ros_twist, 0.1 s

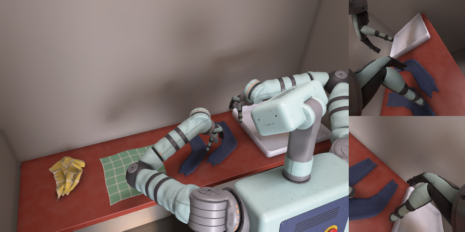R 540 -125 171, 0 0 -100, 99 -12 0, 81, tips 13 -10 103, 18 89 104, 3 90 105. L 463 10 110, 0 0 -100, -45 89 0, 81, tips 13 10 103, 18 -89 104, 3 -90 105. Base. Camera -272 462 947, 73 -27 -63, -36 -93 -1

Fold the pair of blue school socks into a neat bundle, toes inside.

right_twist: {linear: {x: 0.026, y: -0.002, z: -0.012}, angular: {x: 0.00, y: 0.00, z: 0.00}}
right_gripper: {position: 0.081}
right_thumb: {thumb_x: 0.000, thumb_y: 0.025, thumb_z: 0.005}
right_index: {index_x: 0.000, index_y: -0.025, index_z: 0.005}
right_middle: {middle_x: 0.000, middle_y: -0.025, middle_z: 0.000}
left_twist: {linear: {x: 0.000, y: 0.000, z: 0.000}, angular: {x: 0.00, y: 0.00, z: 0.00}}
left_gripper: {position: 0.081}
left_thumb: {thumb_x: 0.000, thumb_y: -0.025, thumb_z: 0.005}
left_index: {index_x: 0.000, index_y: 0.025, index_z: 0.005}
left_middle: {middle_x: 0.000, middle_y: 0.025, middle_z: 0.000}
cmd_vel: {linear: {x: 0.000, y: 0.000}, angular: {z: 0.00}}
